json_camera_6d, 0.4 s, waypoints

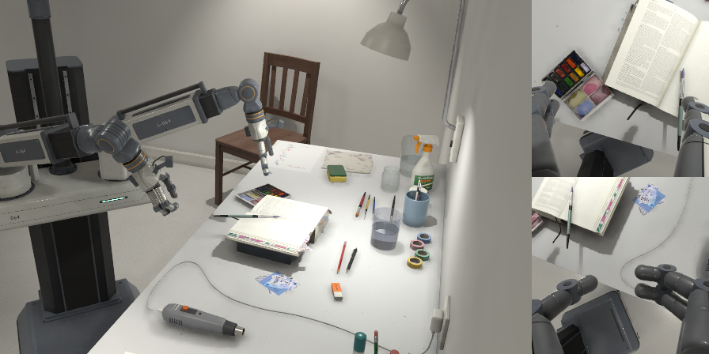R -242 72 1382, 51 69 51, 7 56 -83, 40, tips 0 -34 133, 12 23 131, -12 23 131. L 4 -48 1698, 23 89 38, -4 40 -92, 126, tips 0 82 142, 12 -81 143, -12 -81 143. Camera 872, 3 -90 -43
{"right": {"position": [-0.242, 0.072, 1.382], "rotation": [0.857, -0.457, -0.238, 0.070, 0.560, -0.825], "gripper": 0.040, "thumb": [0.000, -0.034, 0.133], "index": [0.012, 0.023, 0.131], "middle": [-0.012, 0.023, 0.131]}, "left": {"position": [0.004, -0.048, 1.698], "rotation": [0.972, -0.200, -0.126, -0.037, 0.399, -0.916], "gripper": 0.126, "thumb": [0.000, 0.082, 0.142], "index": [0.012, -0.081, 0.143], "middle": [-0.012, -0.081, 0.143]}}

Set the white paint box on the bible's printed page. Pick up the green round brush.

{"right": {"position": [-0.171, 0.066, 1.495], "rotation": [0.970, -0.209, -0.125, 0.056, 0.691, -0.721], "gripper": 0.029, "thumb": [0.000, -0.024, 0.130], "index": [0.012, 0.022, 0.131], "middle": [-0.012, 0.022, 0.131]}, "left": {"position": [0.006, -0.031, 1.783], "rotation": [0.900, -0.344, 0.269, 0.399, 0.398, -0.826], "gripper": 0.126, "thumb": [0.000, 0.082, 0.142], "index": [0.012, -0.081, 0.142], "middle": [-0.012, -0.081, 0.142]}}
